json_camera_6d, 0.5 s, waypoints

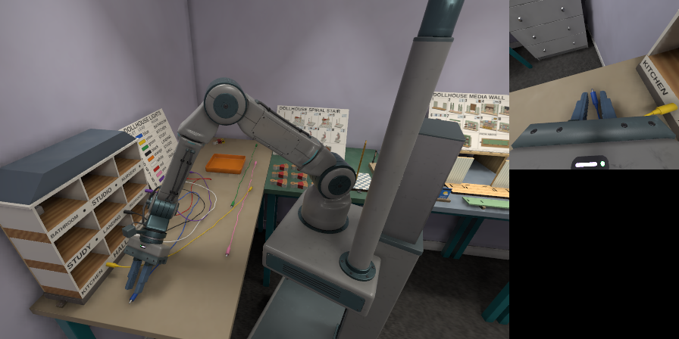R -323 315 639, -27 94 -22, -93 -19 32, 22. Base. Camera 1426, 2 -87 -49
{"arm": {"position": [-0.323, 0.315, 0.639], "rotation": [-0.255, -0.285, -0.924, -0.930, -0.191, 0.315], "gripper": 0.022}, "base": [0.000, 0.000, 0.000]}

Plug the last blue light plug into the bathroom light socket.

{"arm": {"position": [-0.324, 0.331, 0.646], "rotation": [-0.255, -0.286, -0.924, -0.929, -0.192, 0.316], "gripper": 0.022}, "base": [0.000, 0.000, 0.000]}
